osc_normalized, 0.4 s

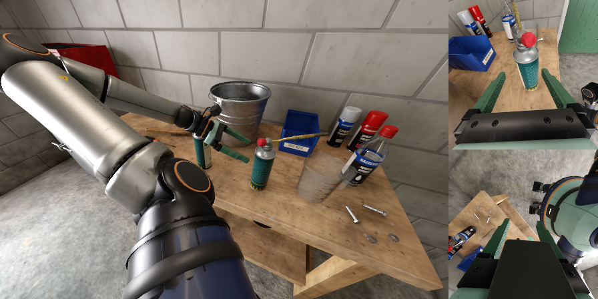R 294 -24 1287, 1 -3 -100, -100 -3 -1, 58. L 280 415 1042, 77 -42 -48, -51 -86 -8, 80. Camera 71 79 1361, 28 72 -63, 93 -36 0

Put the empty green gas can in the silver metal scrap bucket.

[0.000, 0.000, 0.000, 0.000, 0.000, 0.000, -0.46, -0.223, 0.364, 0.256, 0.295, 0.283, -0.494, -1.00]
